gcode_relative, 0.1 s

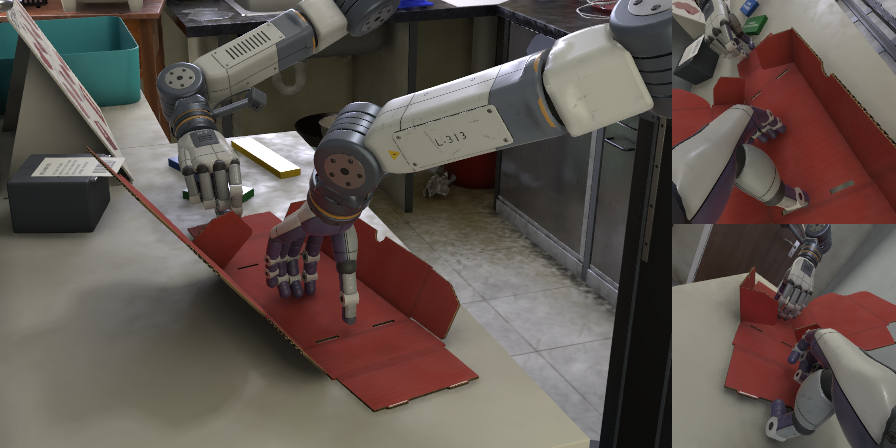R 505 -233 794, -1 40 -92, 15 91 39, 32, tips 15 14 108, 16 78 108, 6 44 74, -10 40 66, -22 39 60. L 500 36 802, 1 10 -100, -6 99 10, 82, tips 15 2 125, 21 -95 125, 4 -95 125, -13 -96 121, -28 -97 106. Base. Camera 941 912 1311, -42 -82 -39, -89 46 0

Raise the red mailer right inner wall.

T1 G91 G1 X0.4 Y2.9 Z9.2 A3.1 B-0.8 C-0.6 S29.4
T2 G91 G1 X0.0 Y0.0 Z0.0 A0.0 B0.0 C0.0 S90.3
